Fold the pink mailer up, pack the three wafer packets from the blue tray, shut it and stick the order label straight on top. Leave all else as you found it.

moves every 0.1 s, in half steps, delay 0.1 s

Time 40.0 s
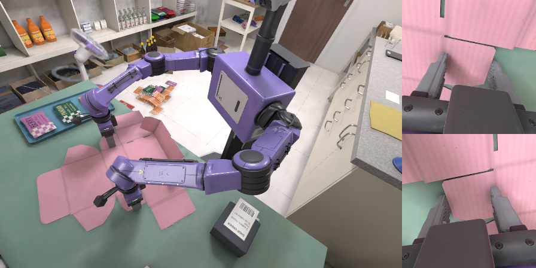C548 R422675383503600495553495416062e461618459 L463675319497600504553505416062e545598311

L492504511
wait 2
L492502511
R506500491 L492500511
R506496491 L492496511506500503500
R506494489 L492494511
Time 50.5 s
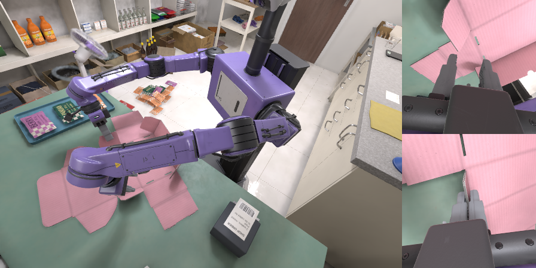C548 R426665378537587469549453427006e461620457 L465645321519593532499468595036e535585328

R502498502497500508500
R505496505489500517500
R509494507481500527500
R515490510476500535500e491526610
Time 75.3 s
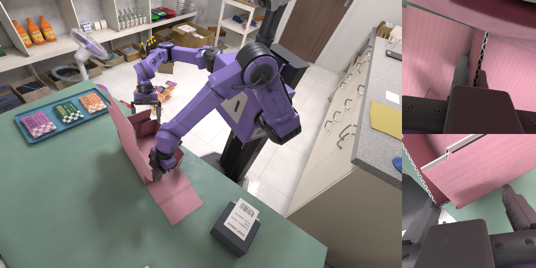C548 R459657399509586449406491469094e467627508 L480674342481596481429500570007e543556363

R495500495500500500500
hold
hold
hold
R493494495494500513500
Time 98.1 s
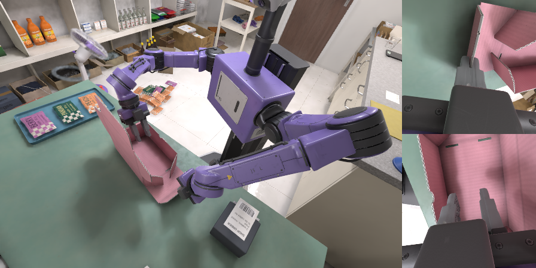C548 R468646365530590469429500430032e460616463 L505658324471591529437459566002e590561317

R601496388505500507500e531474383
R601500388505500505500e541478383
R599506386502500502500e549484386
R597516390498502500500e551496395
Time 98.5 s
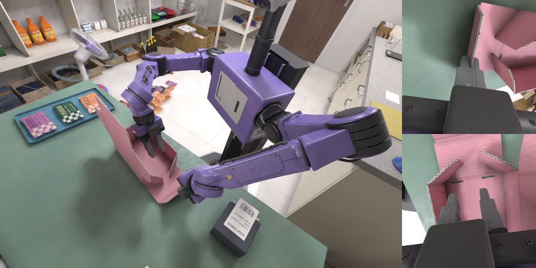C548 R481646350527592472429500430032e464613450 L505658324471591529437459566002e590561317

R584534402494502497500e548516415 Le500500498
R567554422495504495500e540530440
R540576454e523544469
R513588482496502497500e509554495
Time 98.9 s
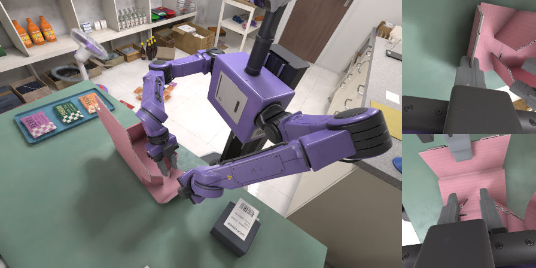C548 R495652335529591471428500431032e472615434 L505658324471591529437459566002e590561316

R483578516
R461560540
R448542559 L500500502
R437538567
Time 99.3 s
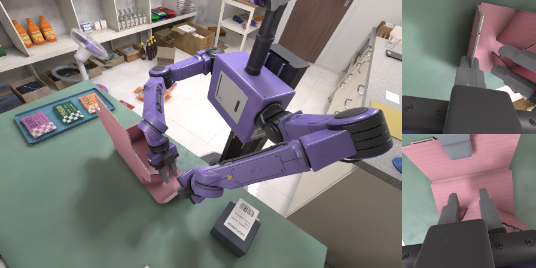C548 R493661338529590469428499430030e470621438 L505658324470591530437458565002e590561316

R433544566e469530566
R434552558
R451544551
R460542546
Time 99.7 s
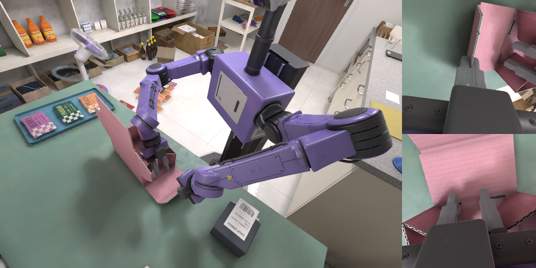C548 R484667346529591469428500431032e466624446 L505658324471591529437459565002e590561316

R472542536
R482540521
R492530511
hold
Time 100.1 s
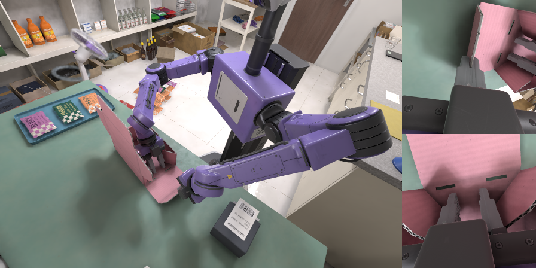C548 R480673351529591469428500431032e464628452 L505658324471591529437459566002e590561316

hold
hold
hold
L484470510491498491500
L470438522484496483500
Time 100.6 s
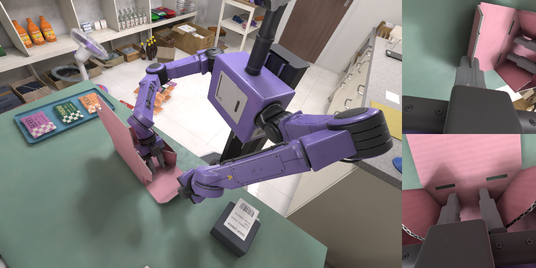C548 R480673351529590469428499431032e464628452 L505658324471591529437459566002e590561316

L454414537477496478500
L439408551477498478500
R498514502 L429418562477498480500
L422432571477496480500
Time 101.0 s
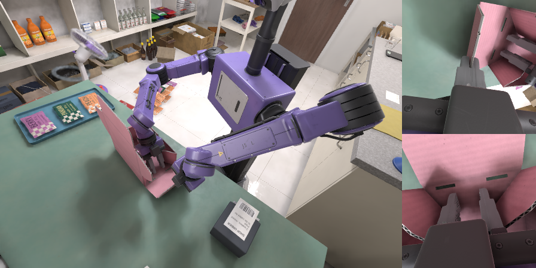C548 R480673352529591469428499431031e464628452 L501648328481596520433472569002e583552327

L415450576475496478500
L417466574477496480500
L451488539489498492500
L493508495505498507500
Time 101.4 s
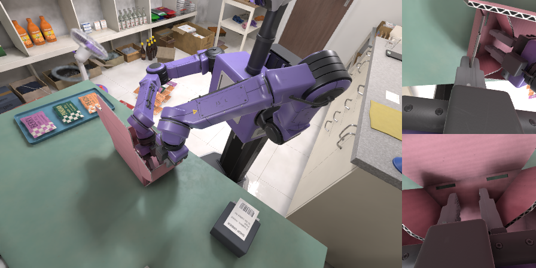C548 R480673352528591469428499431031e464628452 L491638339494600507430491571002e568547343

L531524456519498521500
L551536435526496528500e592518405
L553546434529496531500
R500512500 L548548439530496529500
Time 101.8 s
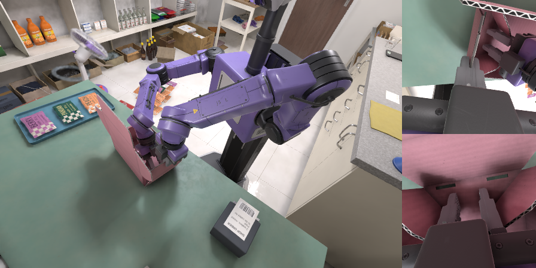C548 R480673352529591469428499431031e464628452 L493639337489599511431484571002e573548339

R500506500 L533538457523496522500
R500500500
hold
L499504496
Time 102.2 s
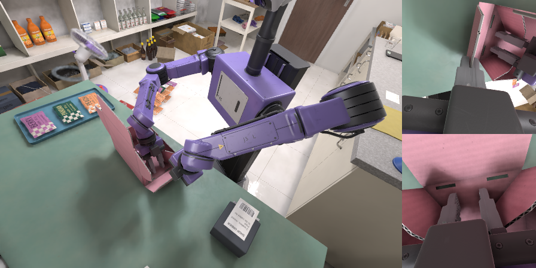C548 R479673352529591469428500431031e464628452 L499645330476594524435466568002e585553326

R500500500
hold
hold
R500500500500500500490
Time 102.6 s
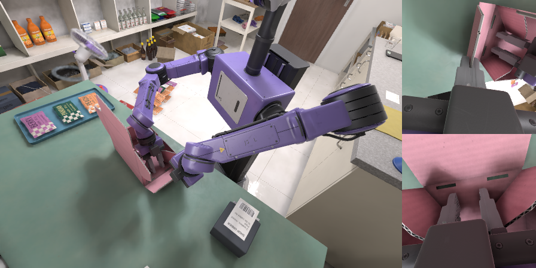C548 R479673352529591470428500431031e464627452 L499645329476594524434466567002e586554325

R500500500500500500490
R500500500500500500490
R500500500500500500490
R500500500500500500490
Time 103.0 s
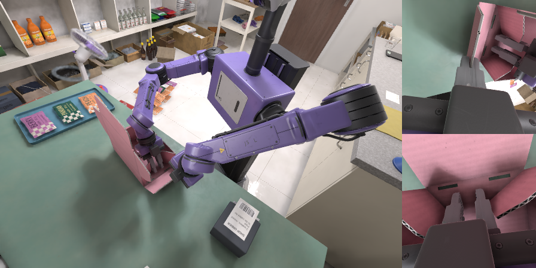C548 R479673352529591470428500431021e464627452 L499645329475594524434466567002e586554325

R500500500500500500493
R500500500500500500494
hold
hold
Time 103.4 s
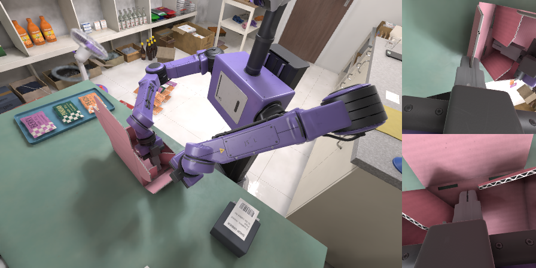C548 R479673352529591470428500431000e464627452 L499645329475594524434465567002e586554325

hold
R497492504
R493476507e497496508
R478464523502500502500e491486517
R455464543505500505500e487482532
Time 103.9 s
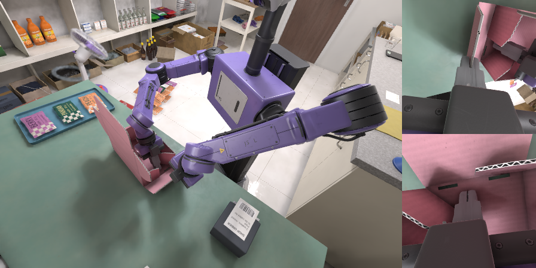C548 R479672352529591470428500431000e464627452 L499645329476594524434465567002e586554325

R435476563512498512500e484472538
R419492574521498520500e486470534
R415504578528498527500
R413514577532498529500
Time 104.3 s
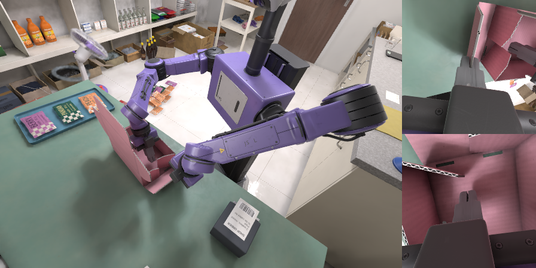C548 R470668361523594475428499430000e462622458 L499645329475594524434466566002e586553325

R422524569528498527500
R441536553521498518500
R462542534513498510500e499510508
R481542519e501522506
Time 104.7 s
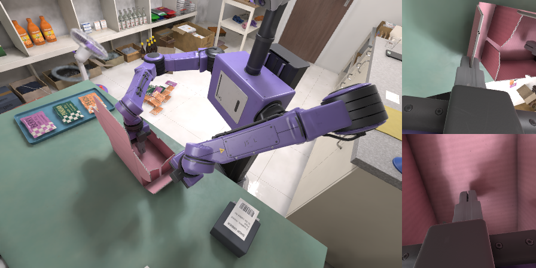C548 R459670370512599488429500430000e461619460 L499645329475594524434465566002e586553325

R493534509
hold
hold
R498520502
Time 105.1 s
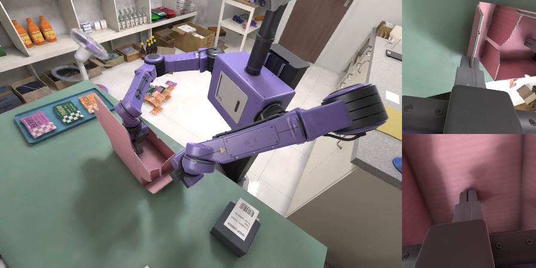C548 R457674372510599490429500429000e461621461 L499645329475594524434465566002e586553325

hold
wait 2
L475490518490498488540
L449480540479496478540
L420468568474496472540
